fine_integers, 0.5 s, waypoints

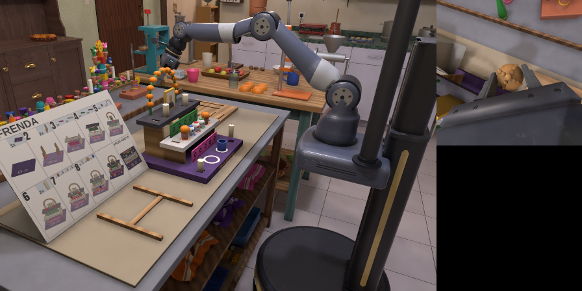R 788 89 235, 39 31 -87, 62 -79 0, 54. Base. Camera -2 1199 595, 37 -82 -44, -90 -43 4
78794,8886,23482,-27219,-9416,-7302,5438,0,0,0

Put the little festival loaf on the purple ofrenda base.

68751,12502,33471,-29182,-4929,-7754,5101,0,20,-1
